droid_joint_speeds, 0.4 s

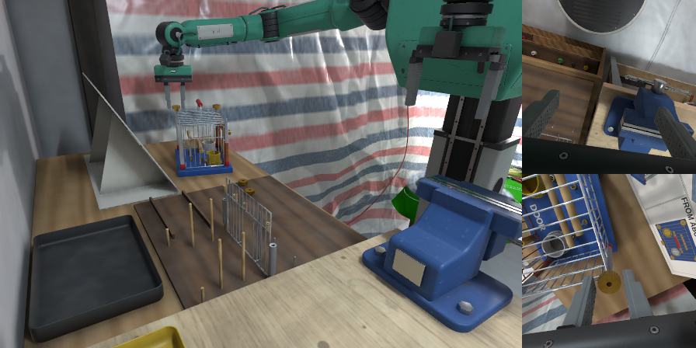R joints 27 81 -31 87 -98 85 -62, 492 -651 170, 0 0 -100, 90 -43 0, 32. L joints 86 34 -81 142 -87 97 -72, 323 100 283, 0 0 -100, 0 100 0, 110. Torso joints 750. Base. Camera 911 373 387, -55 -74 -39, -81 59 2

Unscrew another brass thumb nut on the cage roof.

[-0.02, -0.02, 0.04, 0.00, -0.02, 0.03, 2.24, 0.71, 0.00, 0.00, 0.00, 0.00, 0.00, 0.00, 0.00, 0.00, 0.000, 0.000, 0.000, 0.000]
